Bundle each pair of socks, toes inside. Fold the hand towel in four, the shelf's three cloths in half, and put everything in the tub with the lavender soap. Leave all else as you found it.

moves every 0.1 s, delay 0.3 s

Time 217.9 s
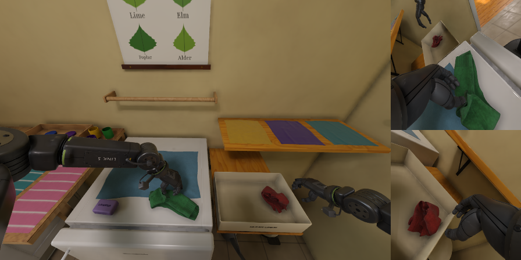C535 R611632325497598517482482597036t513515605i518563605m503564606r489564602l477566592e630566227 L476624322476597498403476493026t512480605i517442605m504442605r489441602l477439592e404546294 E500534

L496480499500498492500m500498500
L497485499500499495500
L498492499
L499497499
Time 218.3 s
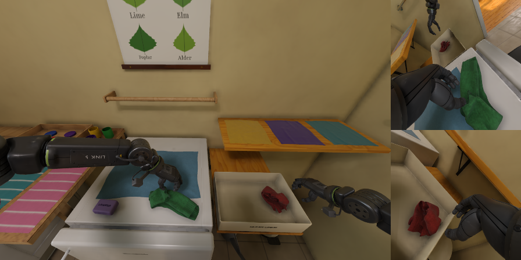C535 R611632325497598517482482597036t513515605i518563605m503564606r489564602l477566592e630566227 L476617322486599499401486490032t512483605i517438605m503439605r489438602l477436592e399546290 E500534

hold
hold
L484502495501496495500t500501500
L469505492502493491500m500499500r500499500l500499500
L459509489502490487500
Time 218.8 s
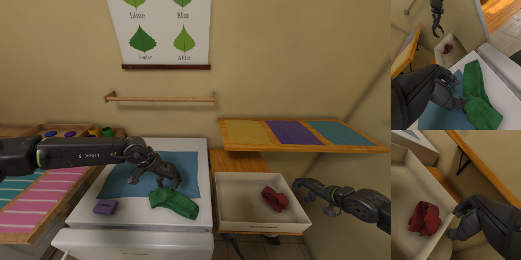C535 R611632325497598517482482597036t513515605i518563605m503564606r489564602l477566592e630566227 L476614322489599499401489490034t512484605i517437605m503437605r489437602l477435592e396546288 E500534

L461511489503489487500
L469514491502490488500e474517462
L478516493502492490500e482513471
L484519494502494492500
